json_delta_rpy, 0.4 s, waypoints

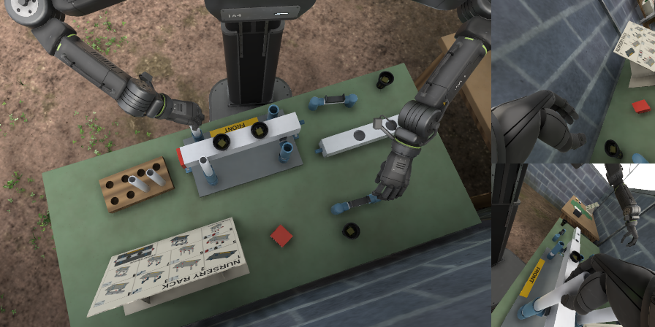R 321 -203 276, 0 2 -100, 0 100 2, 17, tips 13 24 104, 18 55 105, 3 53 106, -11 48 102, -23 50 92. L 552 281 323, 24 -10 -97, -91 33 -26, 24, tips 13 -21 105, 17 -58 106, 4 -58 105, -10 -58 102, -23 -60 92. Base. Camera 700 -63 1215, -25 1 -97, 5 100 0

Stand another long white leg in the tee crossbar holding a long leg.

{"right": {"position": {"x": 0.0, "y": 0.1, "z": -2.4}, "rotation": {"roll": 0.0, "pitch": -0.1, "yaw": 0.1}, "grip": 0.04, "thumb": {"thumb_x": 0.9, "thumb_y": 18.6, "thumb_z": -6.0}, "index": {"index_x": -0.9, "index_y": -11.1, "index_z": -3.2}, "middle": {"middle_x": 0.5, "middle_y": -7.9, "middle_z": -3.2}, "ring": {"ring_x": 0.0, "ring_y": 0.8, "ring_z": 0.0}, "little": {"little_x": 0.0, "little_y": -0.1, "little_z": 0.0}}, "left": {"position": {"x": 0.1, "y": 0.0, "z": -0.1}, "grip": 0.31, "thumb": {"thumb_x": 0.2, "thumb_y": 0.1, "thumb_z": 0.0}, "index": {"index_x": 0.0, "index_y": -0.2, "index_z": 0.0}, "ring": {"ring_x": 0.0, "ring_y": -0.4, "ring_z": 0.6}, "little": {"little_x": 0.0, "little_y": -0.5, "little_z": 0.0}}, "base": {"forward": 0.0, "left": 0.1, "turn_left": 0.0}}
